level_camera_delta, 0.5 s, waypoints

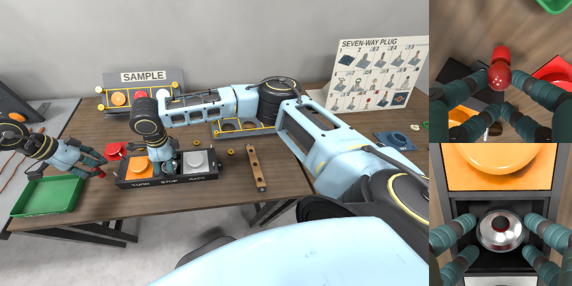R -155 478 266, 0 100 0, -11 0 99, 46, tips 19 -31 131, 19 31 131, -19 31 130, -19 -31 131. L -371 455 249, 29 94 19, -68 5 74, 16, tips 19 15 130, 19 -17 130, -19 -4 131, -19 5 131. Base. Camera 529, 0 80 60, 100 0 0

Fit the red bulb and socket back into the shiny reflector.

R562425541500499500566t500466501i500536500m500535500r500465500 L609424513505500498485t500466480i499549450m500546446r500454447 B500500500
